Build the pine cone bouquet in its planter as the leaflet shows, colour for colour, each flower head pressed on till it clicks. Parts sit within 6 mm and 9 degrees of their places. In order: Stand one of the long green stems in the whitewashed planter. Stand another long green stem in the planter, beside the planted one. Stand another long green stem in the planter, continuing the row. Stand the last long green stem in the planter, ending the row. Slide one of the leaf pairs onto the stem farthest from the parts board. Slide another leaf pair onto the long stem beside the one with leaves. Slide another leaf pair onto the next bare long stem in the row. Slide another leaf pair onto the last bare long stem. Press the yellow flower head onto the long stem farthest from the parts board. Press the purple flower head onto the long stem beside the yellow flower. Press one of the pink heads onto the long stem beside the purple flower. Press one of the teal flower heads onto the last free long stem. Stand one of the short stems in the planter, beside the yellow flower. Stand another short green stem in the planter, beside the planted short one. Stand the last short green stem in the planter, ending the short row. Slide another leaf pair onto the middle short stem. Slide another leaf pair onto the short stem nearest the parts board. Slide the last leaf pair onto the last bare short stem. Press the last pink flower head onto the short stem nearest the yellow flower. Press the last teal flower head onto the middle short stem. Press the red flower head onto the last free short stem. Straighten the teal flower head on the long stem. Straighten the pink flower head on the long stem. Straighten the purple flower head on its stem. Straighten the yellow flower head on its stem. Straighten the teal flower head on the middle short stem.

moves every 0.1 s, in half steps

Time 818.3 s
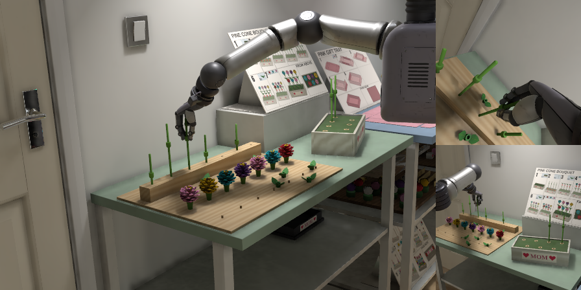C516 R475601633500600500423500564007t513529604i520549605m505548605r492534554e562530639

Rt500508498i499496499m500496499r500500497
R501498499
hold
Rr500500498
hold
R501496499
R501482499e503498505
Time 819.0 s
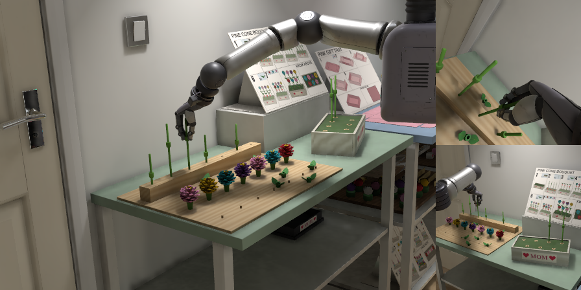C516 R475601633500600500423500564006t512529605i520548606m505548606r492534551e562530639

R501464499r500501499
R503440497
R505418497
R513396501
R525380511500498500500e537442525
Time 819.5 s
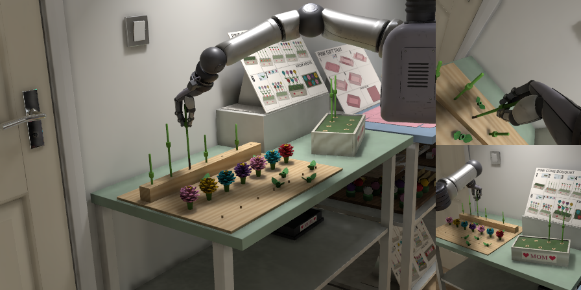C516 R476589633500600500423500564006t512529605i520548606m505548606r492535550e564524641

R547384529500496500500
R570398544500494500500
R591422560500494500500
R603442568500494500500e606464579
R612460573501494499500e613480580
